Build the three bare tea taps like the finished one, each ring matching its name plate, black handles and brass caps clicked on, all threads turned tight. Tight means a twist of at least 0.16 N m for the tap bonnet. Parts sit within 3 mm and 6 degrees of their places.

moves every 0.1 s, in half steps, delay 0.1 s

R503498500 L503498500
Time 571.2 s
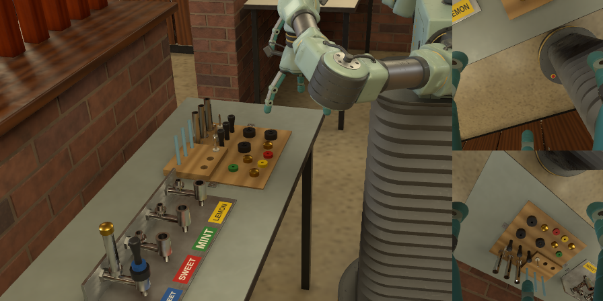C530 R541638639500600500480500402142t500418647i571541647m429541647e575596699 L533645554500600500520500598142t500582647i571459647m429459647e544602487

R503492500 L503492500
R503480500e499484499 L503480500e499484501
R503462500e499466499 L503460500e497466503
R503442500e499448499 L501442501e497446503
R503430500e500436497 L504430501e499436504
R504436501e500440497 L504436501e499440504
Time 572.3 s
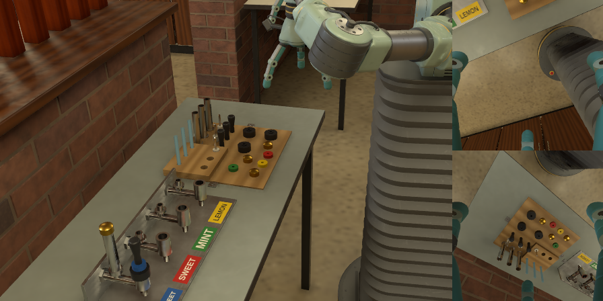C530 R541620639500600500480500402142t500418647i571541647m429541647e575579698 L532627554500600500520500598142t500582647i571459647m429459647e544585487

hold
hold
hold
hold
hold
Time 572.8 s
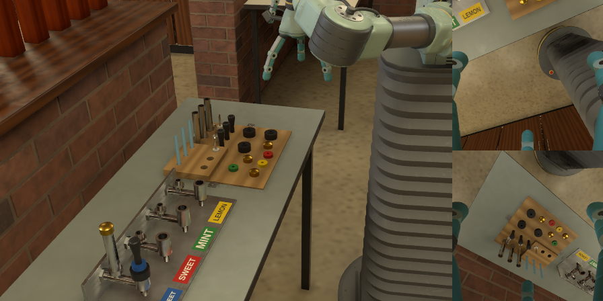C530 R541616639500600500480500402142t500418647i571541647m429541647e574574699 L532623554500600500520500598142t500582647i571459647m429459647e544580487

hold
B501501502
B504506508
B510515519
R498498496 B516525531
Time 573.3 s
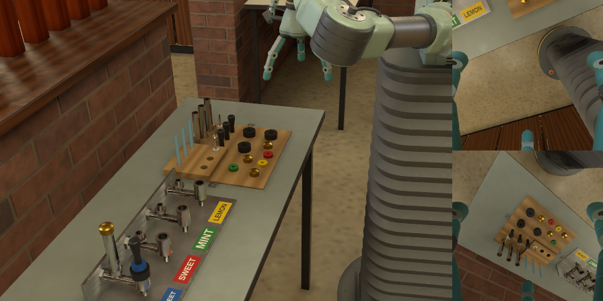C530 R540616638500600499481499402142t500418647i571541647m429541647e573574698 L532623552500600500519500598142t500582647i571459647m429459647e544580485

B521533543
B525541554
B529548562
B532554569
B534558574
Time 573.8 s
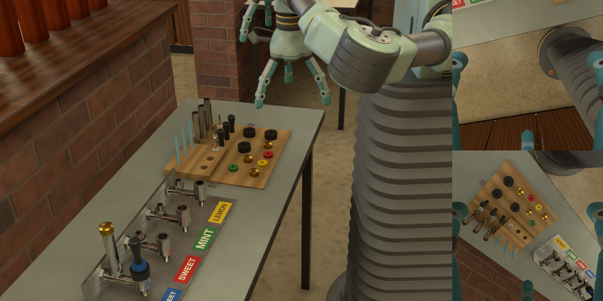C530 R516616601500600500499500400142t500418647i571541647m429541647e542574669 L524623515500600500501500600142t500582647i571459647m429459647e548581455

B536561578
B536563579
B536562579
B535560577
B534557573
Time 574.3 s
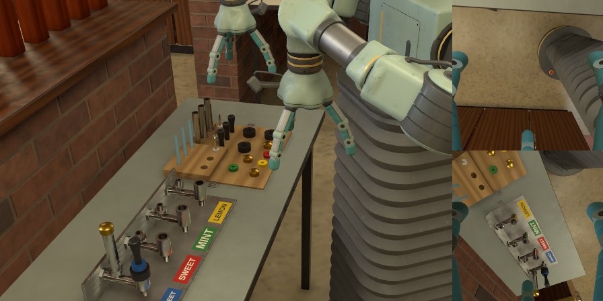C530 R495616538501600500526500403142t500418647i571541647m429541647e502574612 L526623457500600500474500596142t500582647i571459647m429459647e565580407

B531552567
B527546559
B523538550
B519530539
B514521528
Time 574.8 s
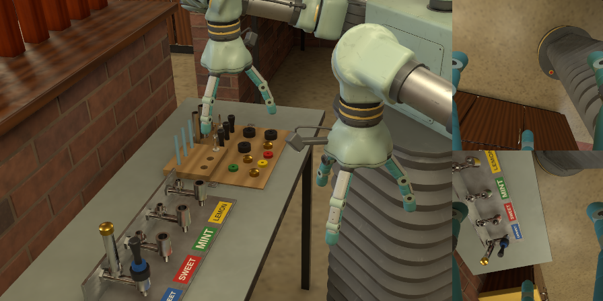C530 R491616486500600501546500411142t500418647i571541647m429541647e481574558 L539623414500600501454499589142t500582647i571459647m429459647e588580372

B508512516
hold
hold
hold
hold
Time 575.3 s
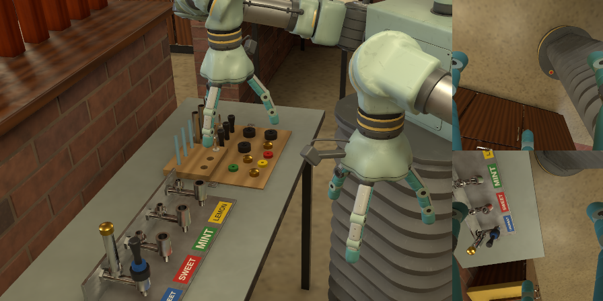C530 R492616478500600500550500413142t500418647i571541647m429541647e477574544 L542623408500600500450500587142t500582647i571459647m429459647e595580365

hold
hold
hold
hold
hold
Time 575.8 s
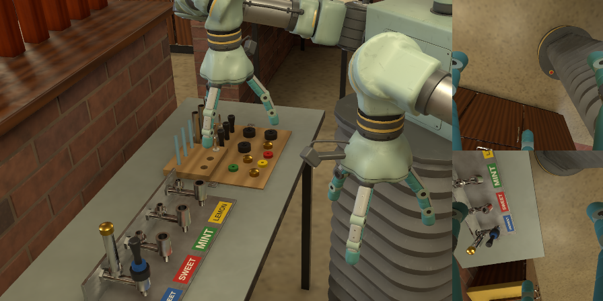C530 R491616476500600500550500413142t500418647i571541647m429541647e477574544 L542623406500600500450500587142t500582647i571459647m429459647e595580364

hold
hold
hold
R500496511t500503500i497498500m503498500
R498498528500498500500t500512500i490494500m510494500
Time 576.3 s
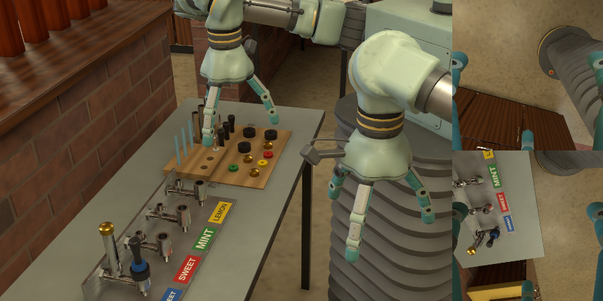C530 R492616477500600500550500413142t500418647i571541647m429541647e477574544 L542623407500600500450500587142t500582647i571459647m429459647e595580364

R496512560500494500500i490494500m510494500
R494528585500492500500t500510500i491495500m509495500
R490544606500492500500t500507499i491495499m509495499
R489552616500490500500t500506500i491495500m509495500
R488558621500490500500t500505500i491495500m509495500
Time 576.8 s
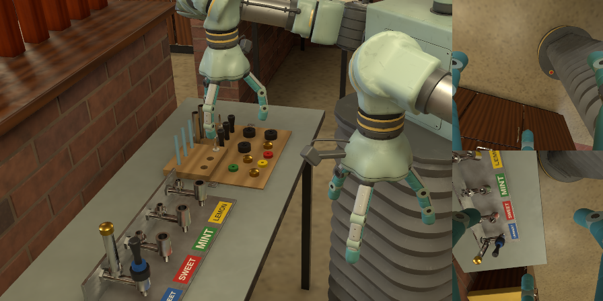C530 R490621491500600500553500415115t500433647i556533647m444533647e477577556 L542623407500600500450500587142t500582647i571459647m429459647e595580364

R488558621500490500500t500506500i490494500m510494500
R489558619500490500500t500507500i490494500m510494500
R489558619500490500500t500508500i490494500m510494500
R491560618500490500500t500508500i490494500m510494500
R491560618501490501500t500508500i490494500m510494500
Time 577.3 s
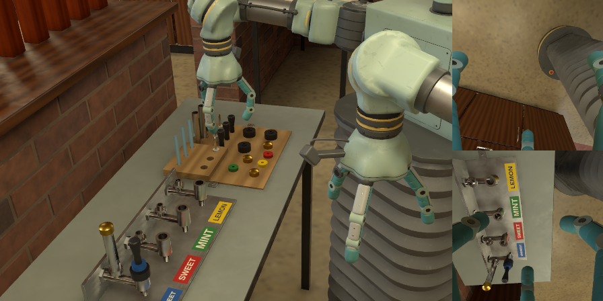C530 R486634517500600499560499420087t500443647i543524647m457524647e484586584 L542623407500600500450500587142t500582647i571459647m429459647e595580364

R491560618501490501500t500508500i490494500m510494500
R489562616503490500500t500508500i489494500m511494500
R489562616501490499500t500511500i489494500m511494500
R491564615500490500500t500512500i489494500m511494500
R489564613500490500500t500512500i489494500m511494500
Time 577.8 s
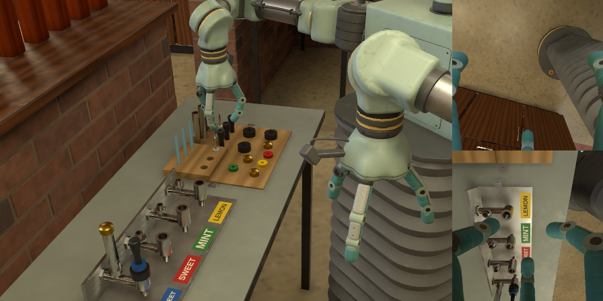C530 R483648542501600500566499424056t500457647i528516647m472516647e499594608 L542623407500600500450500587142t500582647i571459647m429459647e595580364

R491564615501490501500t500512500i489494500m511494500
R489564613501490501500t500512500i495497500m505497500
R489564613501490501500t500512500i496497500m505497500
R489566613501490501500t500512500
R490566612501490501500t500508497i486492494m513492494
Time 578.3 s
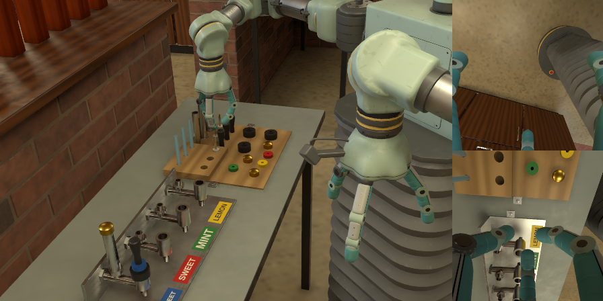C530 R480662566501600500571500430027t500475647i517510647m483510647e518597623 L542623407500600500450500587142t500582647i571459647m429459647e595580365

R490568612501490501500t500503500i499500500m501499500e556502528
R490568612500490500500t500502500i501501500e549504521 Le497504500
R490570612500490500500
R490566609499492501500m497502501
R492564599501492501500
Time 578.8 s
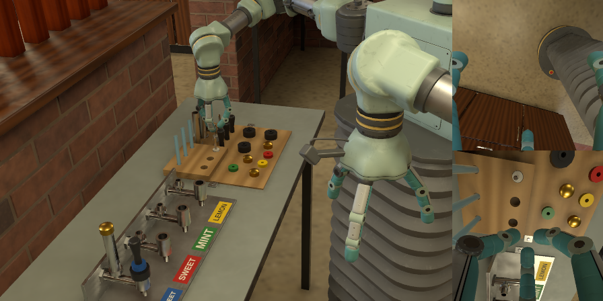C530 R477677590501600500576499435019t500482646i515509646m485508647e530597630 L542623407500600500450500587142t500582647i571459647m429459647e595581365

R494558588501492501500
R495550561
R498542537
R500528514
hold
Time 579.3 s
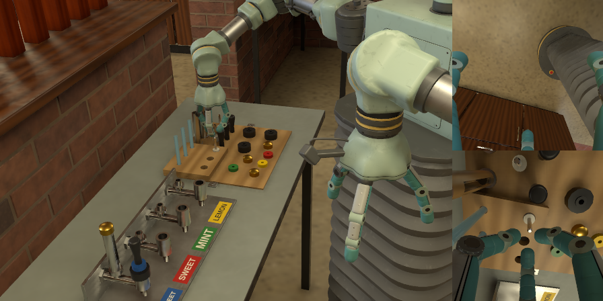C530 R475690605500600500579500439020t500482646i516509647m485509647e532597630 L542623407500600500450500587142t500582647i571459647m429459647e595581364

hold
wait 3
R504494498
hold
R504494498
hold
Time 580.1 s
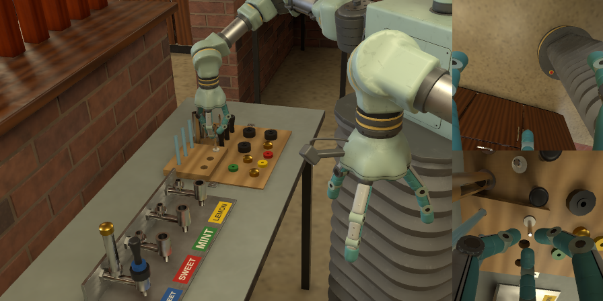C530 R475690606500600500579500438020t500482646i516509647m485509647e532597630 L542623407500600500450500587142t500582647i571459647m429459647e595581364

hold
R506512500
R507530498
R507546498
R506548500
R504534498
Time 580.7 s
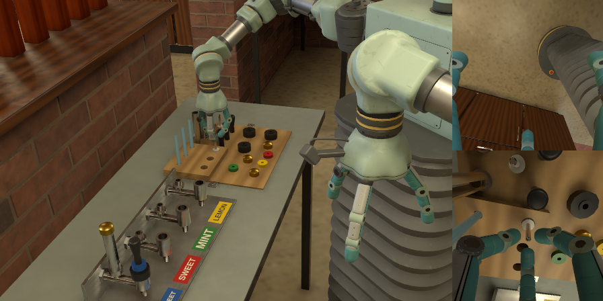C530 R476695605500600500579500438020t500482646i516509647m485509647e530598629 L542623407500600500450500587142t500582647i571459647m429459647e595581364

hold
R503502500
hold
hold
Rt500504500i497498500m504498500
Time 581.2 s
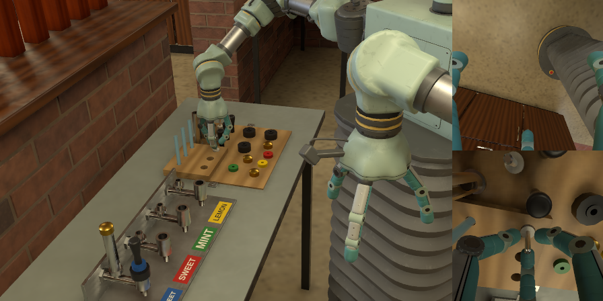C530 R476699606500600500579500438020t500482646i516509647m485509647e528598628 L542623407500600500450500587142t500582647i571459647m429459647e595581364

Rt500505500i496498500m505497500
Ri496498500
Rt500505500i496497500m505497499
Rt500505500i496497500m505497499
Ri496497500m505497500
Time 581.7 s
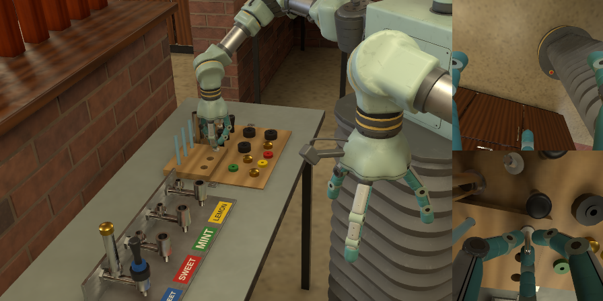C530 R476699606500600500579500438010t500487646i512507647m489506647e528598628 L541623407500600500450500587142t500582647i571459647m429459647e595581364

Rt500505500i495498500
Rt500501499i498499499m502499499
Rt500505497i494497496m506497496
Rt500507495i490494493m510494493
R501494499
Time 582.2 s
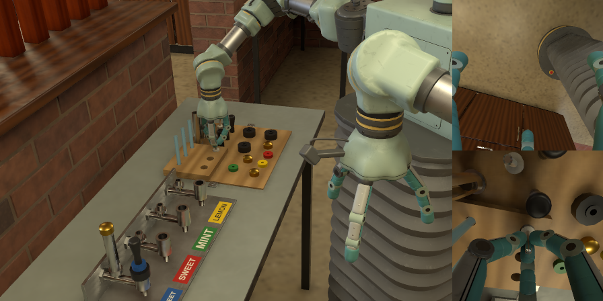C530 R476699606500600500579500438004t500490647i509505647m492505647e528598628 L542623407500600500450500587142t500582647i571459647m429459647e595581364

R501478499
R503456497e521500506
R501430493499500501500i491495495
R500414483
R490422449
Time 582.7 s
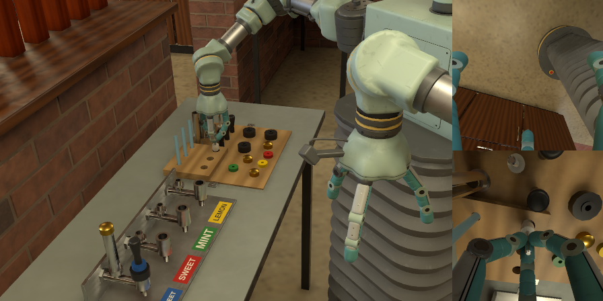C530 R476694605500600500579500438002t500491646i509505646m493504646e531598630 L541623407500600500450500587142t500582647i571459647m429459647e595581364

R482438411
R474456385
R472462375
R472464372
R474464373
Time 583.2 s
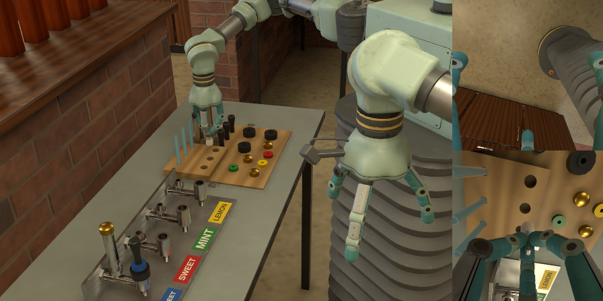C530 R472681588500600500579500438002t500491646i509505646m493504646e525598627 L541623407500600500450500587142t500582647i571459647m429459647e595581365

R474466373
R474468373
R474470373e405502429
R472470372
R472472372
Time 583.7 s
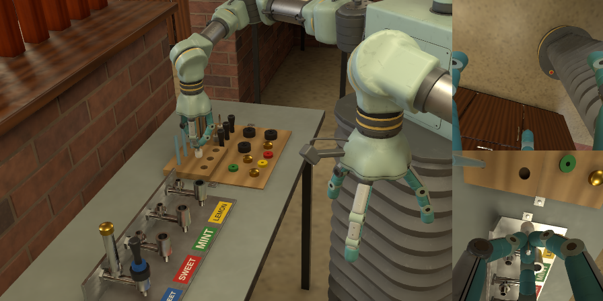C530 R466675561500600500579500438002t500491646i509505646m493504646e508599616 L542623407500600500450500587142t500582647i571459647m429459647e595581365

R472476372
R472482372
R472488372
R472494372
R472496369
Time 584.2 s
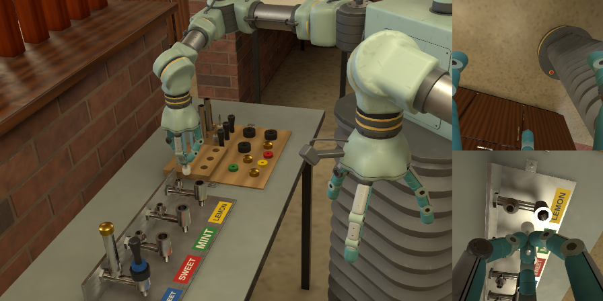C530 R460671534500600500579500438002t500491646i509505646m493504646e490599596 L541623407500600500450500587142t500582647i571459647m429459647e595581364

R474498371
R474498371e447500373
R472500372
R471500373
R474502382
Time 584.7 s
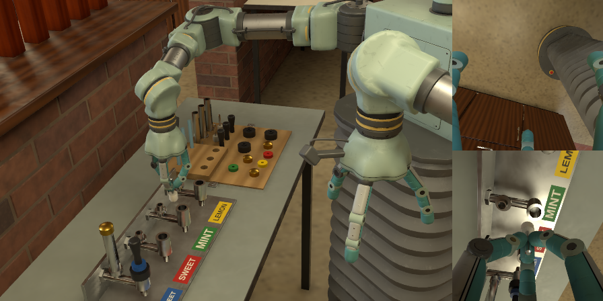C530 R454671506500600500579500438002t500491646i509505646m493504646e478600571 L542623407500600500450500587142t500582647i571459647m429459647e595581364

R479504397
R487514430
R493522461
R498520484
hold
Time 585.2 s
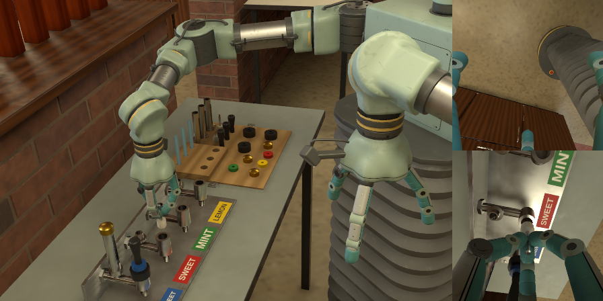C530 R449673486500600500579500438002t500491646i509505646m493504646e475602551 L542623407500600500450500587142t500582647i571459647m429459647e595581365

hold
hold
hold
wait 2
R502498504
hold
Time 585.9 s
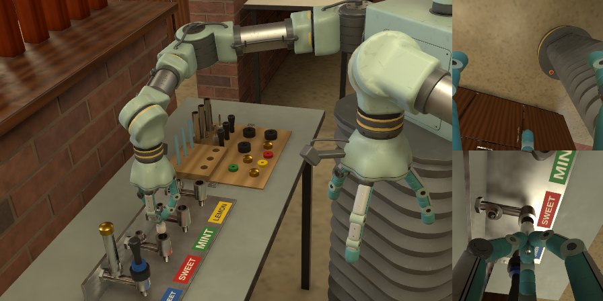C530 R449675485500600500579500438002t500491646i509505646m493504646e475603550 L542623407500600500450500587142t500582647i571459647m429459647e595581364

hold
R503498503
Rt500506498i492494495
hold
hold
R501498499t500504498i494496497m507497496
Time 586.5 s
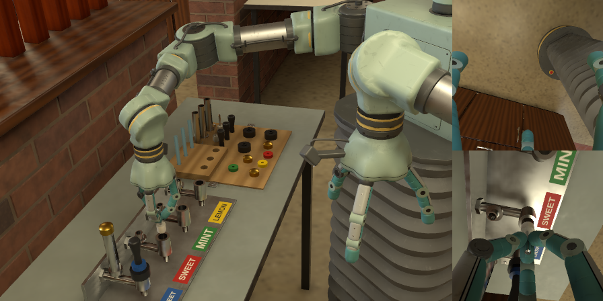C530 R449675485500600500579500438002t500490646i509504646m493504646e475603550 L542623407500600500450500587142t500582647i571459647m429459647e595581364

R501502499500500497500
R503512497
R503522500m506497496
R503522500
R501520501
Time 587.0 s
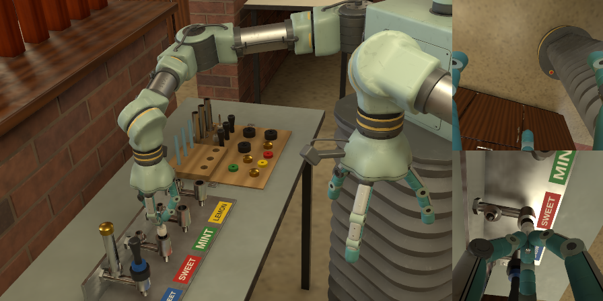C530 R449677485501600500579499438003t500490647i509504647m493504646e475604549 L542623407500600500450500587142t500582647i571459647m429459647e595581364

R501530501
R501544501
R503542503
R501528501
hold
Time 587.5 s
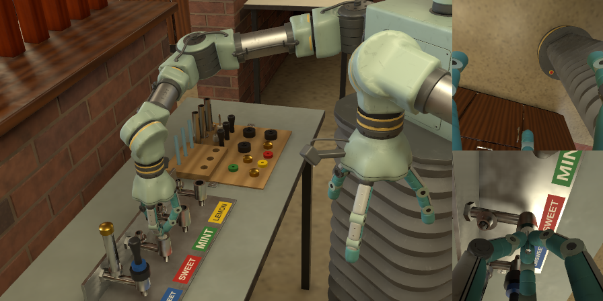C530 R449685485502600500579499438003t500490646i509504647m493504646e475609548 L542623407500600500450500587142t500582647i571459647m429459647e595581364

hold
Rt500505497i492496495m507496496
Rt500506497m508495495
Rt500507497i491495495
Rt500505498i493496497m506496497
Rt500501499i498499499m502499499
R503498503t500499500i501500500m499500500
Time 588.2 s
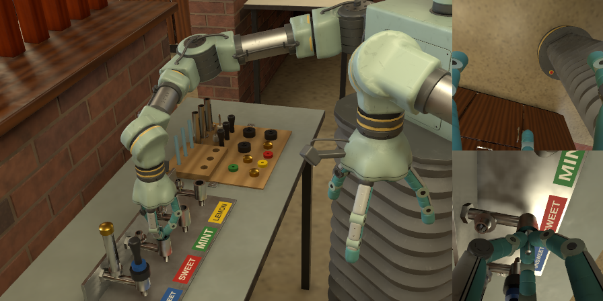C530 R449686485501600500579499438003t500490646i510505646m493504646e475610548 L542623407500600500450500587142t500582647i571459647m429459647e595581364

R503496503t500497500i502501500m498501500
R503492503t500496500i503502500m497502500
R503476506500498500500t500496500i504502500m496502500
R507458513500496500500t500488500i510506500m489507500
R517438535500488500500t500481500i516510500m482510500
R527432561500482500500t500481500i516510500m482511500
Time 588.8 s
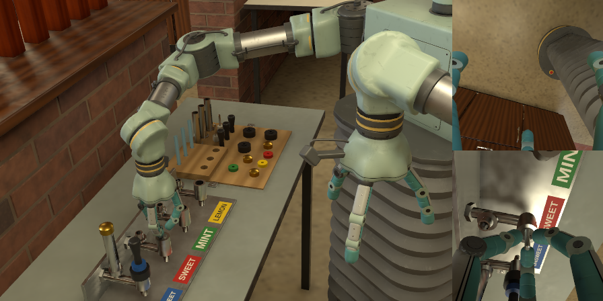C530 R449682486501600500580499440020t500481646i516508646m486508646e475608549 L542623407500600500450500587142t500582647i571459647m429459647e595581364

R539448592500472500500m487507501
R547474613500466500500i506504500m493504501
R553496627500462500500
R553506630500460500500
R555510629500460500500
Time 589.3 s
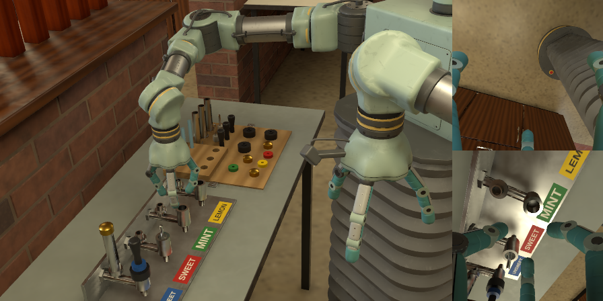C530 R457675507501600500591499458053t500465646i530517646m470517647e478601570 L542623407500600500450500587142t500582647i571459647m429459647e595581364

R553512627500460500500
R555514626500460500500
R553516627500460500500
R555518626500460500500
R553520627500462500500
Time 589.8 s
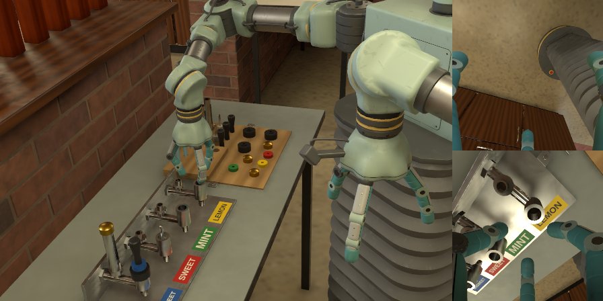C530 R468679534500600499599500487054t500465646i530517646m470517647e490601596 L542623407500600500450500587142t500582647i571459647m429459647e595581365

R555522626500462500500
R555522626500462500500
R553524624501460499500
R553524624501460499500
R553526624501460501500
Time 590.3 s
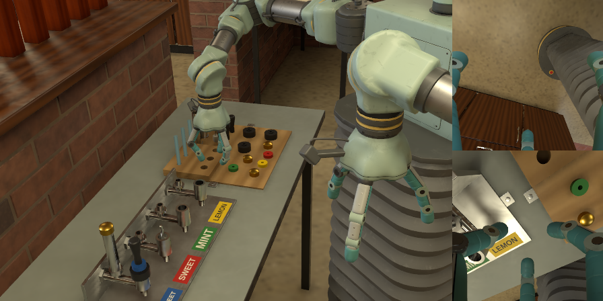C530 R478684561501600499599500516054t500465646i530517646m470517647e510600617 L542623407500600500450500587142t500582647i571459647m429459647e595581365

R553528624501462501500
R553530624501462501500
R552530623500462500500e595486540 Le497502500
R553532624500462500500e592486534
R552532620499462501500e584486527
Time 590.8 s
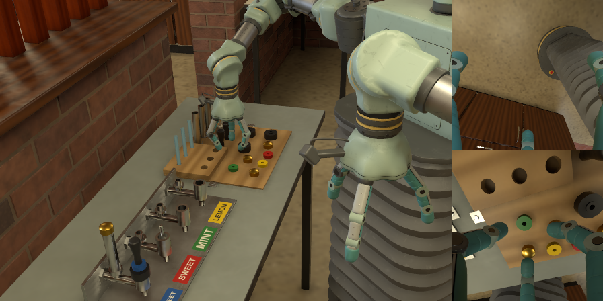C530 R489691588500600500590500543054t500465646i530517646m470517647e531597630 L542623407500600500450500587142t500582647i571459647m429459647e595581365

R548530612501464501500e567482519
R542528598501468501500e551486513
R529530569501478501500e523496505
R520534540500486500500e504504501
R509524517
